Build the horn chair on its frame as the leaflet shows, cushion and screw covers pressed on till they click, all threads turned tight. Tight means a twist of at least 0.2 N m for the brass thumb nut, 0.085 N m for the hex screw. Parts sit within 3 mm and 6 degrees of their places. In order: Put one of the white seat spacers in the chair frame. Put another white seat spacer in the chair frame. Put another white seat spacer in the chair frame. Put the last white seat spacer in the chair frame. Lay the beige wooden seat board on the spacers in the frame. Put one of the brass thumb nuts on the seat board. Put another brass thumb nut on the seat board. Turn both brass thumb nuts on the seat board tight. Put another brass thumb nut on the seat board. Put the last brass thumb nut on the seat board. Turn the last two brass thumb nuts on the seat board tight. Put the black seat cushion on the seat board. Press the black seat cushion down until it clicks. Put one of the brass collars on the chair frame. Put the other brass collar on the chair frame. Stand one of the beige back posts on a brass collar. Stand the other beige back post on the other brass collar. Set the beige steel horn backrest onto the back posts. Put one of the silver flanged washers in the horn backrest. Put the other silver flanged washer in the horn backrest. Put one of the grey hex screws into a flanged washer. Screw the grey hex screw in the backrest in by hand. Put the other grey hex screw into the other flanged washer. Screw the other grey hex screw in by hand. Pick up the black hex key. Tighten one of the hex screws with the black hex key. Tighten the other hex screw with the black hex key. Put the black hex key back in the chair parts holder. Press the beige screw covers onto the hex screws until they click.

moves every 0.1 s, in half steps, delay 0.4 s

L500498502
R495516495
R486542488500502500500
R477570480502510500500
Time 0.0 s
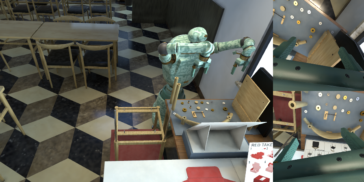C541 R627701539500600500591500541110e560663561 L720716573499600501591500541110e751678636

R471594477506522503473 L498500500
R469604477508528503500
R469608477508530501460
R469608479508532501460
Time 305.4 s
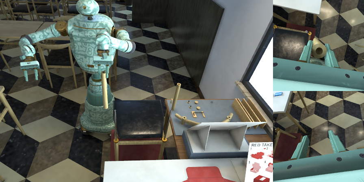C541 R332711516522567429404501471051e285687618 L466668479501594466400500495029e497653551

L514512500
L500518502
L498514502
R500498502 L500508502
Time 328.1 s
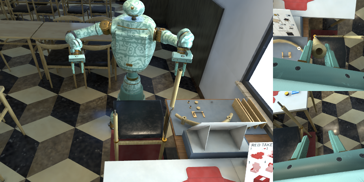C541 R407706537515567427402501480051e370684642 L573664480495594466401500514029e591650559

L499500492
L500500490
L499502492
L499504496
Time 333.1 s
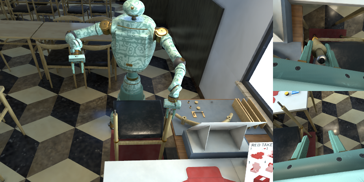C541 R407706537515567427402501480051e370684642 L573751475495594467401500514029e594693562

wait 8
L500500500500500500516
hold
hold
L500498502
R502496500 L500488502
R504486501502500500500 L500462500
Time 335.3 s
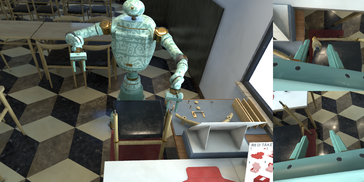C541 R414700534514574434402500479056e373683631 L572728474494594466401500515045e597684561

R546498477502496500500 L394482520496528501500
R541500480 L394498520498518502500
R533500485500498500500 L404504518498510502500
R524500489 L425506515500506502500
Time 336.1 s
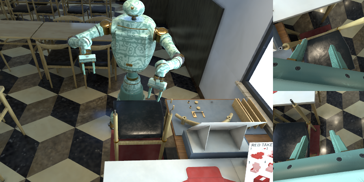C541 R432699525517578440403501474056e383683612 L537714481482593467412500547056e587681556

hold
hold
hold
B500502500
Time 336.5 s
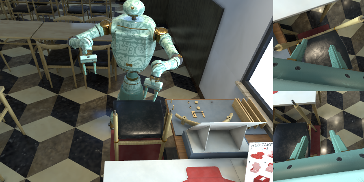C541 R433699524517578440403501474056e383683611 L534715481482593467412499548056e585682556

B499506501
B498510503
B497515504
B496519505
B495524506
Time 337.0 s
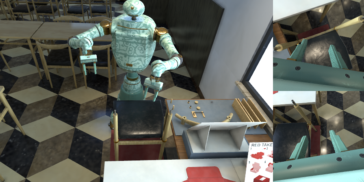C541 R434699524517578440403501474056e384683611 L535715481482593467412500547056e586682556

B494528507
B494532507
B493536509
B492540510
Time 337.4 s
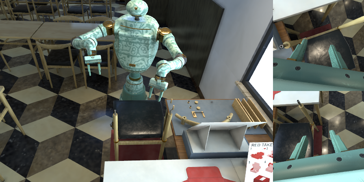C541 R444699523518578440404501472056e393683609 L546715482482593467411500546056e596682557

B492543510
B491546511
B490548512
B490550512
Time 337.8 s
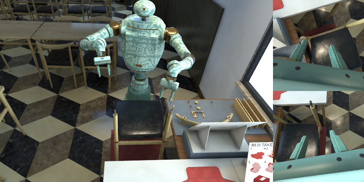C541 R463699521519578441405501470056e410683606 L566715482483593467410499544056e614682559

B490552513
B489554513
B489555513
B489556514
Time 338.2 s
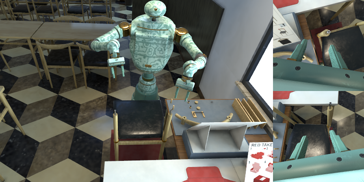C541 R489699519521578441406501467056e433683602 L593715484484593466409499541056e639682562

L500498502498500500500 B488556514
B488555513
B489555513
B489554513
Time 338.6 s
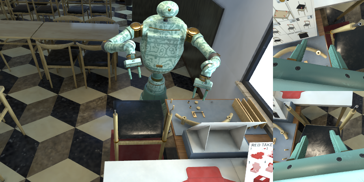C541 R519699518524578442407501463056e460683598 L625715487486593465407499537056e667682567

B490553513
B490551513
B490548512
B491546511
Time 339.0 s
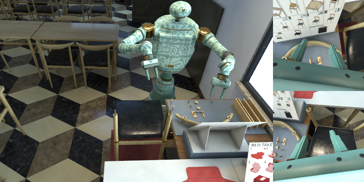C541 R549699518526578443409501459056e486683596 L655715492487592464406500533056e695682574

B491544511
B492541510
B493537509
B493533508
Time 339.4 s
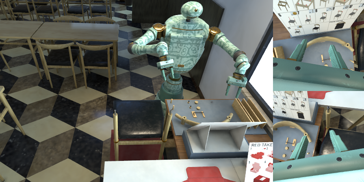C541 R576699519528578444410500456056e510683595 L683714497489592464404500530056e719682580

B494529507
B495525506
B496521505
B497516504
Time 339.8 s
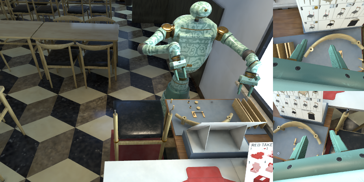C541 R596699521529578445412500453056e529683595 L704715502489592463404500527056e738682586

B498512503
B499507502
hold
hold
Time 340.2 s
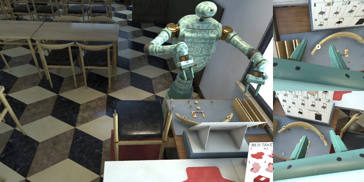C541 R608699522530578446412500452056e539683595 L716715504490592463403500525056e748682589

hold
R500502502 L500502502
R502510500e498510498 L502512500e500514498
R500522500e498520498 L502524500e501528496
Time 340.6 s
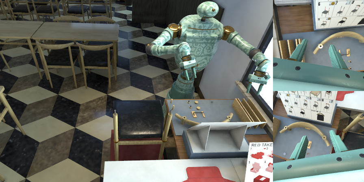C541 R610699522531578446412501452056e541683595 L718715505490592463403500525056e751682590

R500534500e497530495 L500532500e503540496
R500540500e495536495 L500540500e503546496
R500548500e497542495 L500550500e505550497
R500548500e497544495 L500550500e505548497
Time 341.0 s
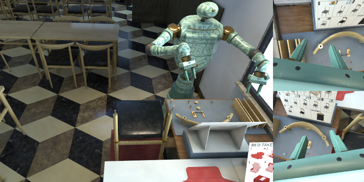C541 R610702522530578446412500452056e541685595 L718718505490593463403500525056e751685590

R500542500e497540493 L500542502e505544495
R500536500e497536493 L500536502e505542495
R500536502e497536493 L500534500e505540495
R500538502502500500500e495538493 L500538500502500500500e505540495
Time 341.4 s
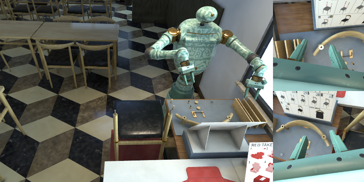C541 R610712522531578446412501452056e540694594 L718728505490592463403500525056e752695589

R500538500e495538491 L500538502e507542493
R500544500e495542493 L500544500e509548495
R502542502e495542493 L500542500e509548495
R502540502e495542493 L500540502e509546495
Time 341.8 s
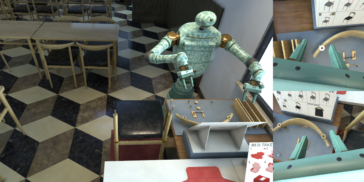C541 R610720522530579446412501452056e539702593 L718736505490593464403500525056e753705588

R500538500e495540493 L500538502e509544495
R500536500e495538493 L500536500e509540493
R500538502e495540493 L500538500e509542493
R500540502e493540493 L500540500e509544493
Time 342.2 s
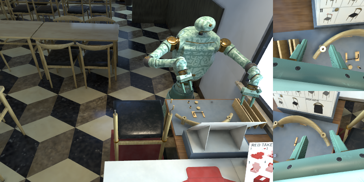C541 R610730522530579446412501452056e538711591 L718746505490593464403500525056e755715587

R500540500e493542491 L500540502e509544493
R500540500e495542491 L502540502e511544494
R500538502e493540491 L500538500e511542494
R500538502e493540491 L500538500e511542494
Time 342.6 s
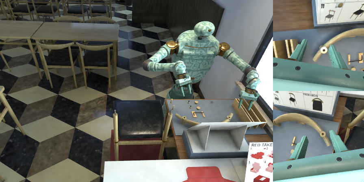C541 R610739522530579446412501452056e536720589 L718754505490593464403499525056e756724585

R500540502e493540491 L500540502e511544494
R502538502e493540491 L500538502e511544494
R502532502e494536489 L500532502e511538492
R500522502498500500500e494530489 L500522502498500500500e511532492
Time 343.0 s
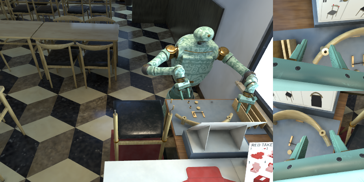C541 R610747522530579446412501452056e535729587 L718763505490593464403500525056e759733584

R500512502e495518493 L500512502e509520495
L500502502
hold
R500500502
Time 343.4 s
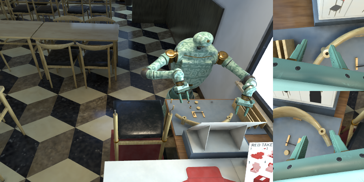C541 R610755522530578446412501452056e534736585 L718770505490593463403500525056e761742582

hold
L500500502
R502504498 L497496506500504500500
R509516483502500500500 L483482516498514500500
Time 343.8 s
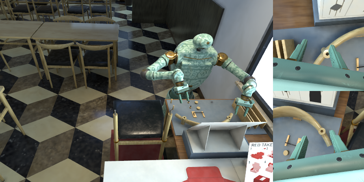C541 R610755522530578446412500452056e534737585 L718770505490592463403500525056e762742582

R515536466504496503500 L470474526494526501500
R521558455505488505500 L461484533489540506500
R523574453505480505500 L458506534482546509500
R522584463503470505500 L464544527478540513500
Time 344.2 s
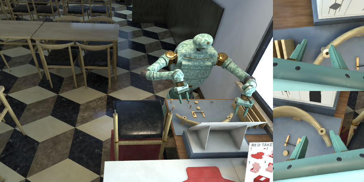C541 R611756521530579446412501452056e535738584 L717769506489592463404500529056e762742582

R516586476502466502500 L473572516478528513500
R508570489500476500500 L486572510486516510500
R503550496498490500500 L495556505
R500524500 L498530502
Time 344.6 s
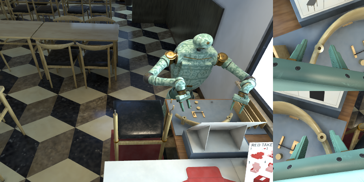C541 R615771511535582455421500439056e542746580 L708771513471586458417500556056e766749589

hold
hold
R500504502 L502502502
R500522502 L502522502
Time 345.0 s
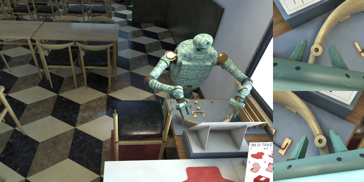C541 R617783509540582459428500431056e543752581 L707783514464582455422500562056e767757595

R500540502 L500544502
R502546502 L500552500
R500546502 L500548500
R500542502 L500542502
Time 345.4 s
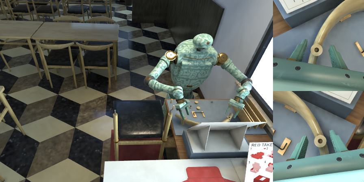C541 R616785510540582458428500431056e543753582 L707785514464582455421500562056e767758596

R500536502 L500538502
R500522500 L500522500
hold
hold
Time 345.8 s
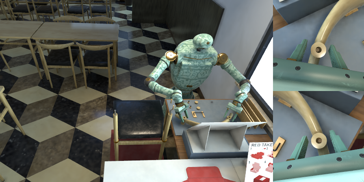C541 R617795510540582458428500431056e544757584 L707795514464582455421500562056e766762598

R500498502500498500460 L500498502500500500460
R500500502500498500460 L500500502500500500460
R500498502500500500460 L500500500500500500460
R502498502500500500490 L500500502500500500490
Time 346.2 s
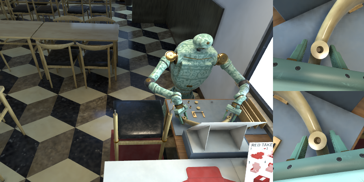C541 R617798509540582458428500431056e544758584 L707798514464582455421500562056e765763598

R502498502500500500490 L500500502500500500490
R500498502500500500490 L500500502500500500490
hold
hold
hold
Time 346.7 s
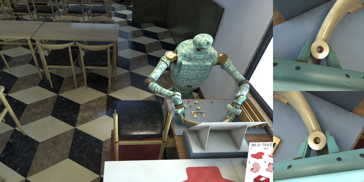C541 R617798509540582459428501431035e544758584 L707798514464582455421500562035e765763599

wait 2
R500476502 L500478502
R502452502 L500454502
R502432502 L500432502
R500428502 L500428502
R500410500 L500412500
R500394500 L500396500
R500384502 L500386502
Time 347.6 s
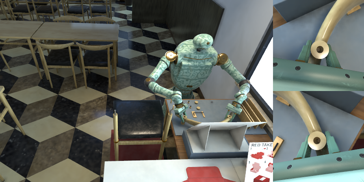C541 R617792509540582459428501431035e543755582 L707792514464582455421500562035e767760597

R502384502 L500384502
R502384500 L500382502
R502384500 L500384502
R500384500 L500384502
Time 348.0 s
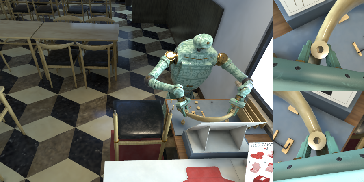C541 R616772510540582459428501431035e543744578 L707773514464582455421499562035e768750592

R500384502 L500386502
R500384502 L500386502
R500388502 L500388502
R500404502 L500404502
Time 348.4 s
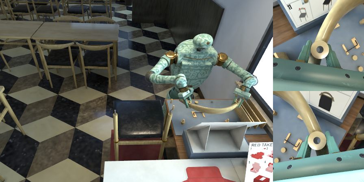C541 R616748510540582459428500431035e544731574 L707749514465582456421499561035e767737586

R500428502 L499428504
R500460500 L500460502
hold
R500496502
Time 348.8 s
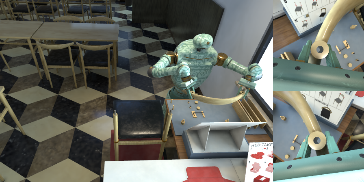C541 R616725510540582459428500431035e548717571 L707725514465582456421499561035e764722581

hold
L499496504
hold
L499496504
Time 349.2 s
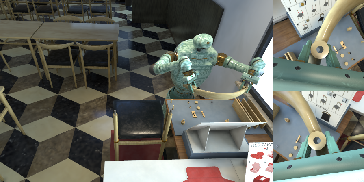C541 R616718509540582459428500430035e549714571 L707719514465582455421499561035e763719580

R502496502
R501496504
L499498504
L499498504
hold
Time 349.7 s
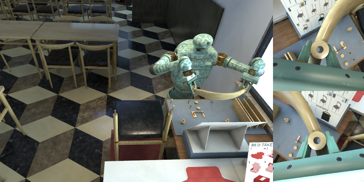C541 R616718510540582459428500430035e549714571 L707718514465582455421499561035e763719580

B500499500
B501493500
B502485500
B503477500
B504470500
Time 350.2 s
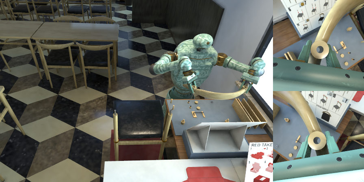C541 R617718510540582459428500430035e549714571 L707718514465582455421499561035e763719580

B504463501
B505456501
B506450500
B507444500
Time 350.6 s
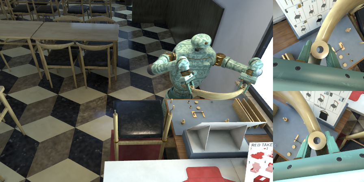C541 R609718509540582459428500430035e540714569 L699718513465582455421499561035e754719579

B508440500
B508436500
B508432501
B509431501
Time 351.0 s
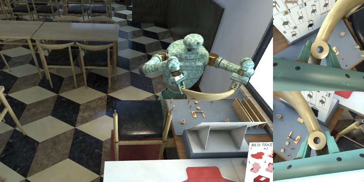C541 R589718506540582459428500430035e519714566 L680718510465582455421499561035e732719576

B509430500
B509429500
B509430500
B508431500
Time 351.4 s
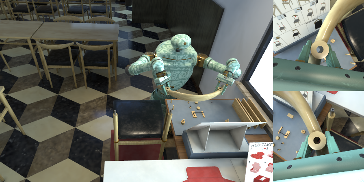C541 R561718502540582459428500430035e490714562 L651718507465582455421499561035e704719572

B508434501
B508437501
B507442500
B507447500
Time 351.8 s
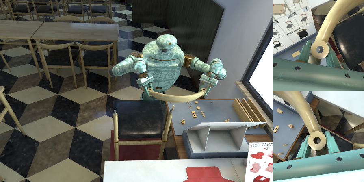C541 R530718497540582459428500430035e460714558 L621718502465582455421499561035e673719568

B506452500
B505459500
B504465500
B503472500
